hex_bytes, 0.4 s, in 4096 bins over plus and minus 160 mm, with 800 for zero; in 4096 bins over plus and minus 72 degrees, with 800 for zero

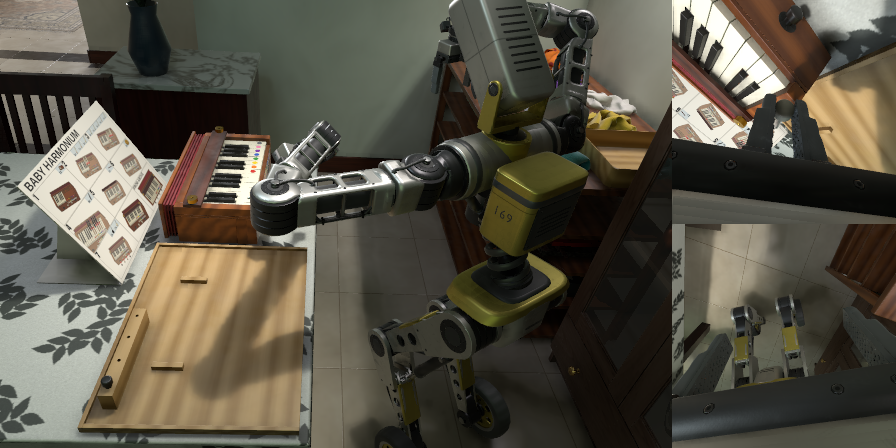R 345 490 1305, 0 100 0, 84 0 54, 110. L -127 671 1005, -62 78 8, 44 43 -79, 17. Base. Camera 824, 3 60 80, 100 -6 0

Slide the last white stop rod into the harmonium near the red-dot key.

800800800800800800000CE761891E78781AAE2FF7800800800
